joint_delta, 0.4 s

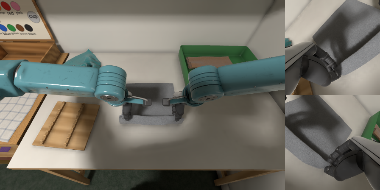R joints 103 38 -111 124 62 -73 93, 419 -129 69, -31 0 -95, 95 -1 -31, 3, tips 17 40 123, 22 57 125, 5 58 124. L joints 90 26 -96 117 58 -85 93, 421 58 69, -31 1 -95, -95 0 31, 2, tips 17 -40 123, 21 -56 124, 4 -57 124. Torso joints 252. Base. Head 0 52. Camera 166 0 519, 62 0 -78, 0 -100 0

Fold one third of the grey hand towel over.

R493474522367634520363497t502522490i498485494m500494497 L497480528369606522379498t502480492i499513494m500507497 B500500500
